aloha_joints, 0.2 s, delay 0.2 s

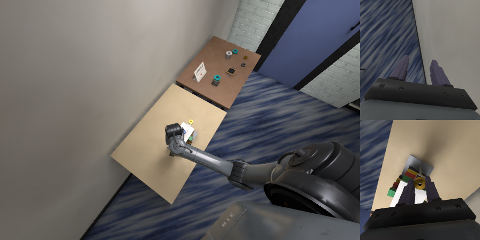R joints 0 3 -25 93 50 -94 11, 396 -167 186, -1 0 -100, 59 81 -1, 29. L joints 92 9 113 100 27 -15 75, 305 766 418, 3 65 -76, 100 -4 0, 54. Torso joints 709. Base. Head -41 65. Camera 206 -39 1020, 32 -27 -91, -65 -76 0
[1.607, 0.161, 1.976, 1.739, 0.476, -0.254, 1.317, 0.57, 0.005, 0.053, -0.431, 1.619, 0.878, -1.639, 0.187, 0.31, 0.709, 0.000, 0.000, 0.000, -0.713, 1.139]

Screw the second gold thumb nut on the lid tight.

[1.607, 0.160, 1.976, 1.740, 0.476, -0.254, 1.316, 0.57, 0.061, 0.038, -0.479, 1.555, 1.234, -1.650, 0.823, 0.01, 0.709, 0.000, 0.000, 0.000, -0.712, 1.139]
